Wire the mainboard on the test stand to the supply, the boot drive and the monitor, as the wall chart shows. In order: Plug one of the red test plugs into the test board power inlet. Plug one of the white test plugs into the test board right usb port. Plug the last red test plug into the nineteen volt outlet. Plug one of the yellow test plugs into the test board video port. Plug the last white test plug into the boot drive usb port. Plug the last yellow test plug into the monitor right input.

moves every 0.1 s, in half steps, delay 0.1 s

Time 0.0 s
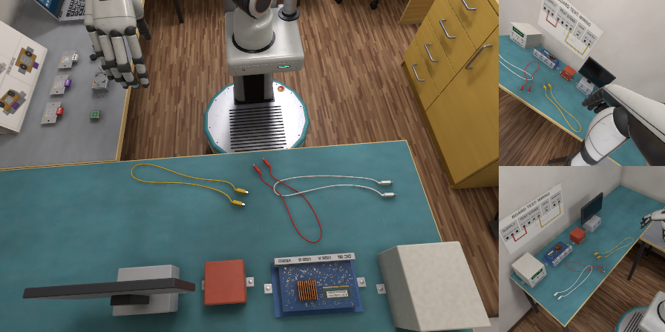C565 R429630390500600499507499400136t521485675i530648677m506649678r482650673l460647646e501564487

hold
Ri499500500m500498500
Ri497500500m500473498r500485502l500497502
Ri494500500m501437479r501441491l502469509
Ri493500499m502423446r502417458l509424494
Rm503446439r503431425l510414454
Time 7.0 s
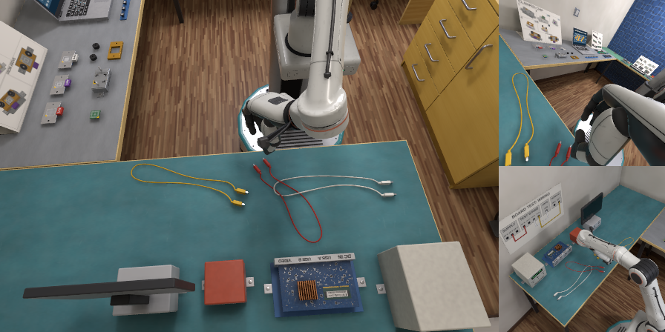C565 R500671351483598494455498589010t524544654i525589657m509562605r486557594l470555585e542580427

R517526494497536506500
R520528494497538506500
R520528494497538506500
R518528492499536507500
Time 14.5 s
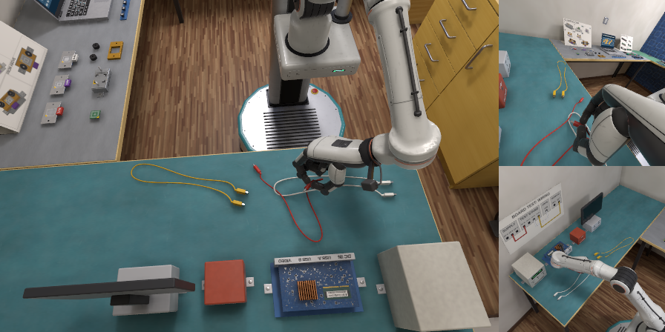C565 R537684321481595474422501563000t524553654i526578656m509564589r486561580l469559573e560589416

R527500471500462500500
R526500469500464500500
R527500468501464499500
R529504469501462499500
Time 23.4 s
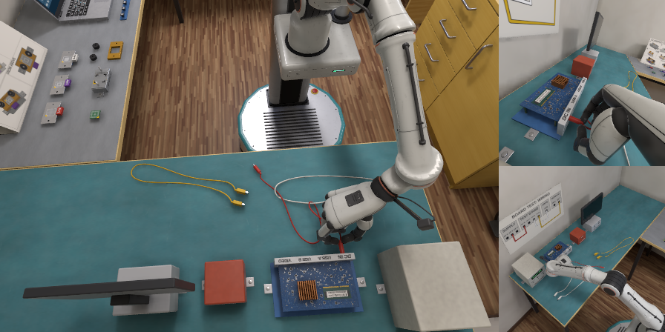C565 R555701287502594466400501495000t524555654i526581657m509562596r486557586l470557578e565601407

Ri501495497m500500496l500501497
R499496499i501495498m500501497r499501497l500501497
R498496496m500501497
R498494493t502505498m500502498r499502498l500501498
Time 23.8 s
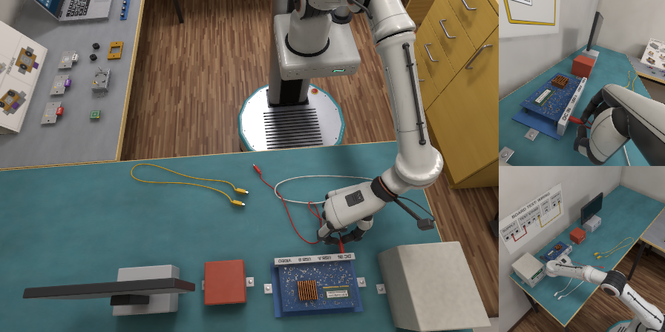C565 R555701286502594466400501495000t523555654i526580657m509562592r486558582l470558574e565601407

R500494489i501494497m500501498l500501499
R500494486t502506498r500502498
R499494483t502507497i501493496r500502499
R499492483
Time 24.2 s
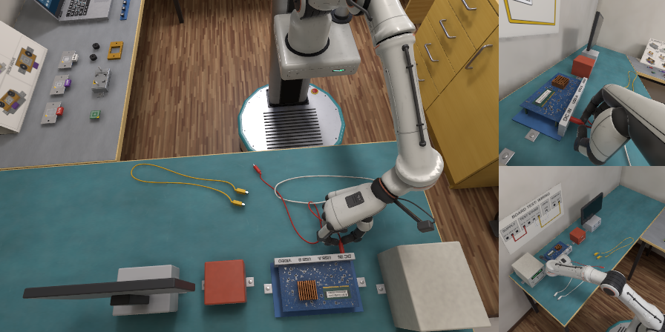C565 R555701286502594466400501495000t523556654i526580656m509564589r486560580l469559573e565602406

R498492482
R498492482
hold
R501492484
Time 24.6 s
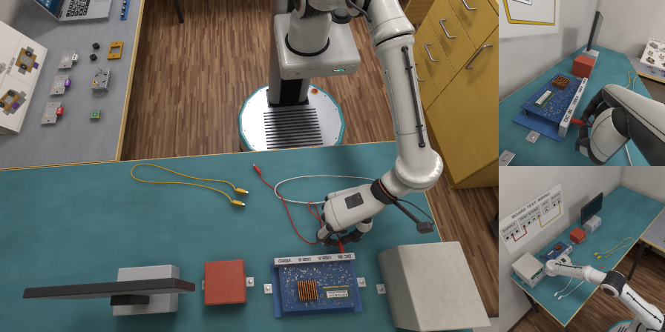C565 R554701285502594465400501496000t520556653i526580656m509564589r486561580l469560573e565603405

R505492486
R507492487
hold
hold
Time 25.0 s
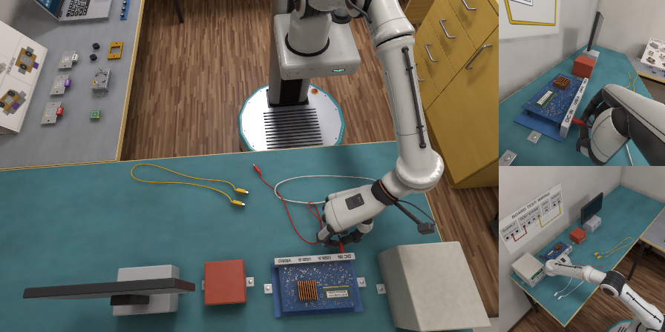C565 R555701284502594465400501496000t519556652i526581657m509564589r486561580l469560573e565603405

R500492489
hold
hold
R500494494
R500494500t506501500i501496498m500499503r500499502l501499502
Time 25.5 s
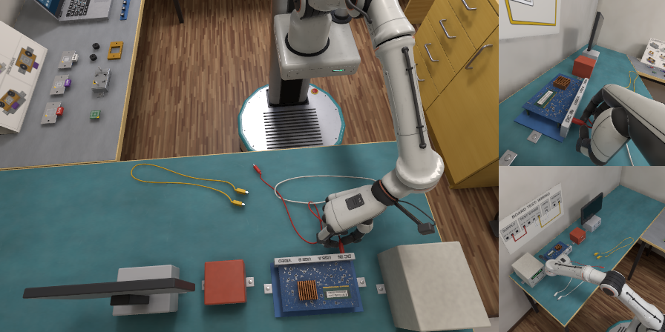C565 R555701284502594465400501495000t519556652i526581657m509564589r486561580l469560573e565603405

R500494503t505494501i500503499m500498510r500495505l501498503
R500494506t503489502i499508500m499499510r500497512l501497510
Rt503489502i499508500m499500509r500498510
R500496506t501493501m499502505r500500507l500499506
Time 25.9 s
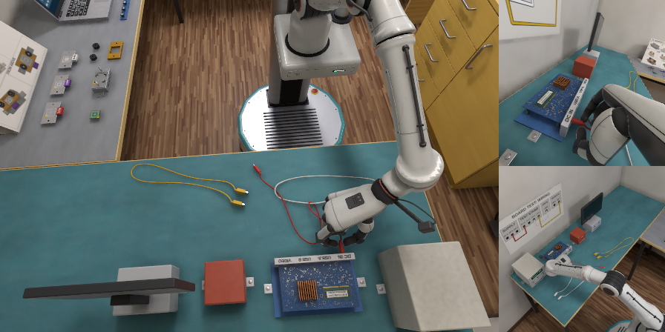C565 R555701285502594465400501495007t524546655i525588657m509562600r486557591l470556581e565602406

Rm500500503r500500503l500500503
Rm500500503l500499502
R497490503i500499500
R497478506m500500502
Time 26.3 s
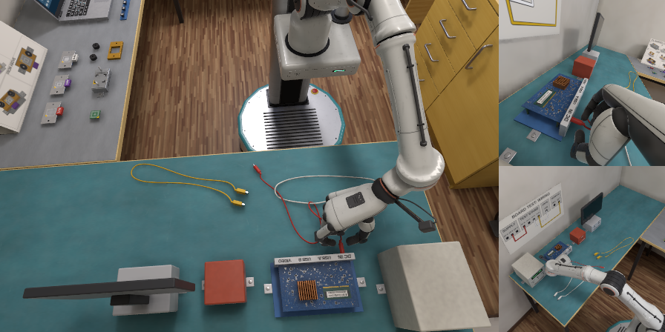C565 R555700285502594466400501495011t525543655i525591657m509562604r486557594l469555585e565601406

R499462510
R498454517m500500501
R497452527
R497462535
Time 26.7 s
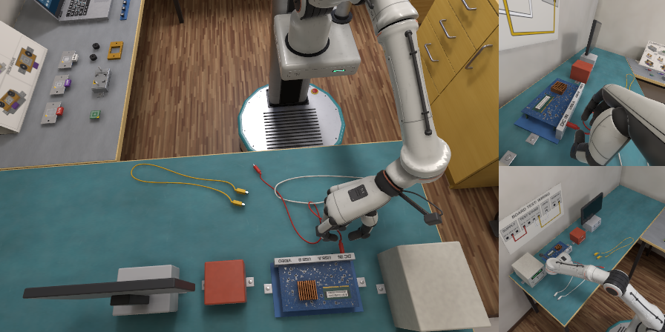C565 R555691289502594465400501495011t525543655i525590657m509562605r486557594l469555585e564595411

R498476526
R499488513
hold
hold
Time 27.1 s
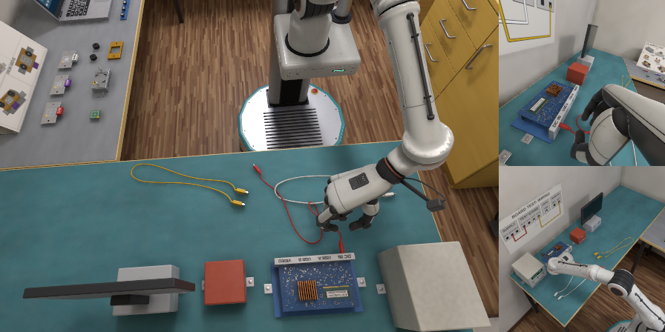C565 R555688292502594466400501495011t525543655i525590657m509562605r486557594l469555585e563592414

hold
Rt500499501i500501502
Rt500490511i497513513
Rt499470521i496535521
Rt498453519i496548515
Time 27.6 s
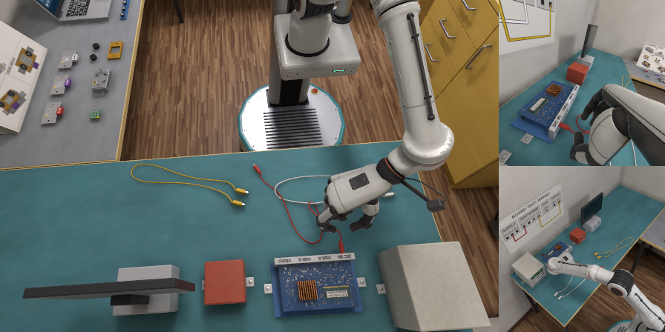C565 R555688292502594466400501495032t524531667i522607672m509562605r486557594l469555585e563592414

Rt500457509i500540504
Rt498473500
Ri501508498
Rt498495499
